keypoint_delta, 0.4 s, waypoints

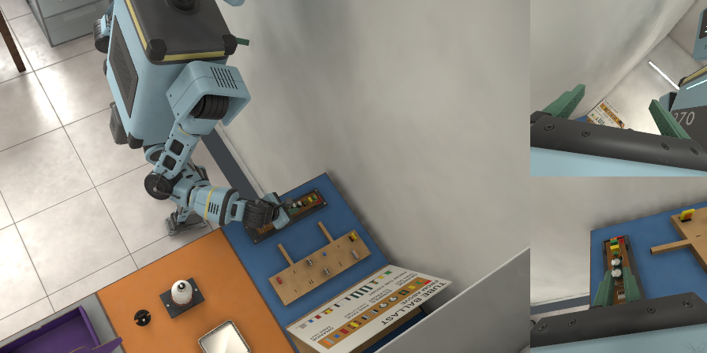R 299 1607 711, 68 60 41, 52 0 -85, 16. L 74 1434 1255, 70 -49 -52, -71 -54 -45, 110. Base. Camera 2464, 11 88 45, 99 -13 0

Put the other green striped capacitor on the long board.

R500505500508500486492500513 L500500500 B500500500
